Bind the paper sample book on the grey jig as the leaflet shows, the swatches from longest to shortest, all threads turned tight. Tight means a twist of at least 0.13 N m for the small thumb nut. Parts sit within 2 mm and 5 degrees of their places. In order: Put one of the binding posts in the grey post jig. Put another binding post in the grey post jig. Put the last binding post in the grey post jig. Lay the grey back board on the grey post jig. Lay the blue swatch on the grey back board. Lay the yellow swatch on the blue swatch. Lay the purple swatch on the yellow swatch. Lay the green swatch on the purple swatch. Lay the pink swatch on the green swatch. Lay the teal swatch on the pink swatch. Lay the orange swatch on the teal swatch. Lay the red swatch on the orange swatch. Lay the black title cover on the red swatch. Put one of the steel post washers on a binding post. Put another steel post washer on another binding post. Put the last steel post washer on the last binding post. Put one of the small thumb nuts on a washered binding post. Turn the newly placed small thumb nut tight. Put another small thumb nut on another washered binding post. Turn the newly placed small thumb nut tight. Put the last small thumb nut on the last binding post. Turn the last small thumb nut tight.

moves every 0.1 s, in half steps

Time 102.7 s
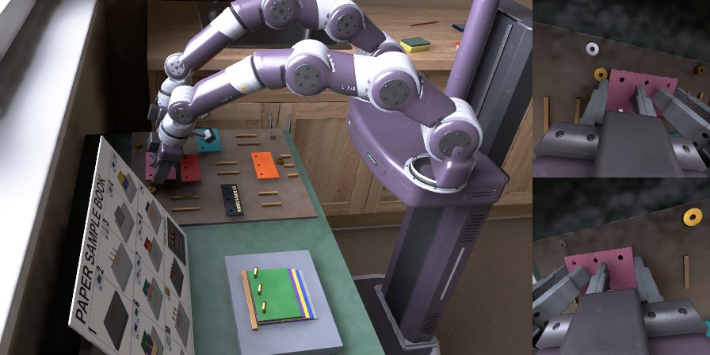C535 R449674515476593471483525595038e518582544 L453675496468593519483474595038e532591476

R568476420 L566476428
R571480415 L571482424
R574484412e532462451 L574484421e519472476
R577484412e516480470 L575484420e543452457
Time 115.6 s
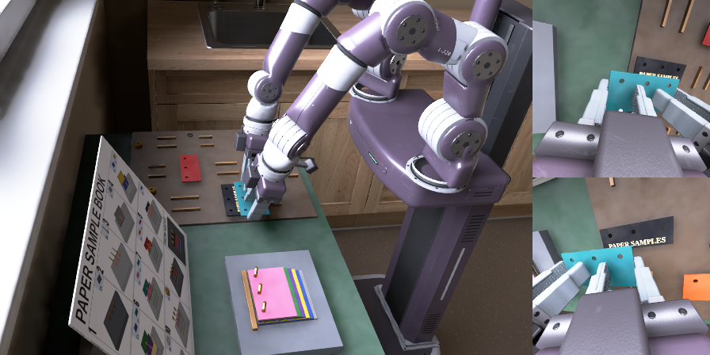C535 R507669479490596473483525595038e546560525 L510670460476595521483474595038e564559457

R543488391 L543492403
R543488391 L543492403
R542488393 L544494406
R542488393496498498500 L543494408
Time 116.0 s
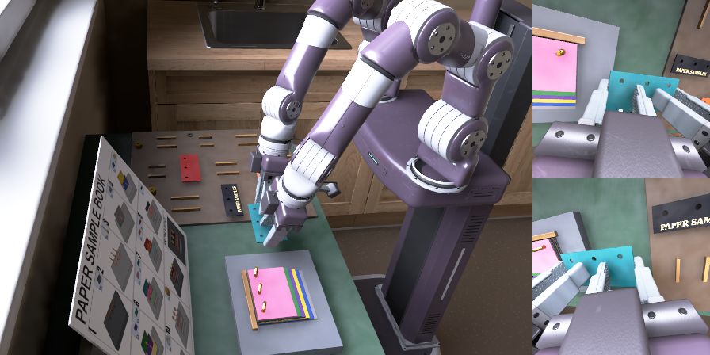C535 R515667458491596474483525596038e551563513 L519668438475595521483474595038e570558447

R543488391 L544492406
R542488393 L541492407
R543488390 L544494406
R543488390 L545494404
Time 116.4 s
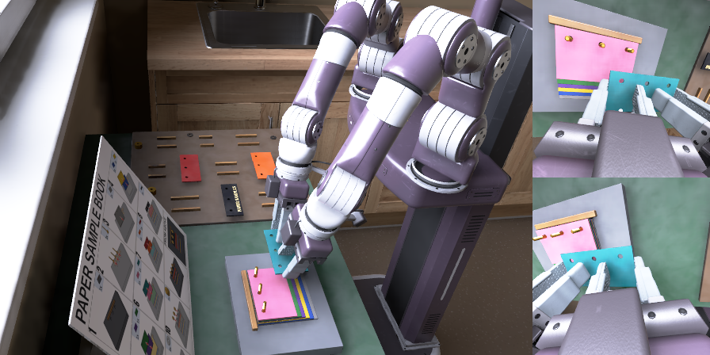C535 R524666436491596474483524596038e556569502 L527666417475595521483474595039e575559437

R538488400 L540494415
R527492417 L529496431
R511496445 L512500459
R496500469 L498506486
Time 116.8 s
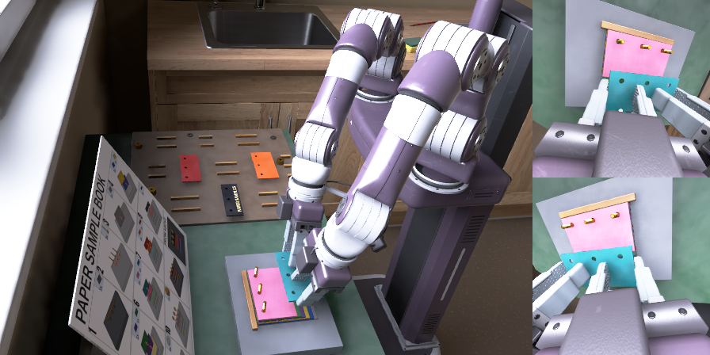C535 R528665422492596474483524596038e559578493 L531666402475595521483474595039e577562429

R490498484 L491506500
R493498492 L493504505
hold
R501496494
hold
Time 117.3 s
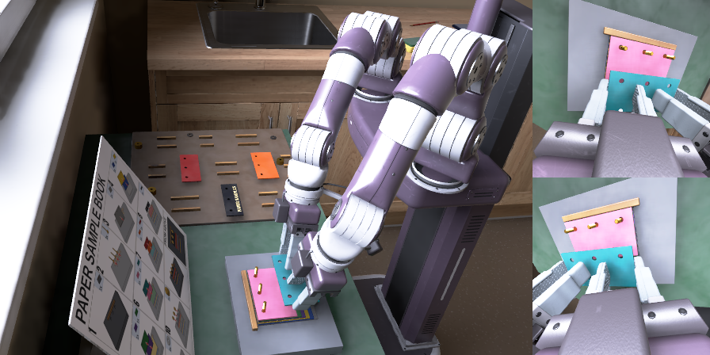C535 R527666421492596474483525595038e558580492 L530667402476595520483475595039e575563428

hold
R489496494 L493500510
R480498492496500503500 L480500508502502501500
R467498490 L469502504
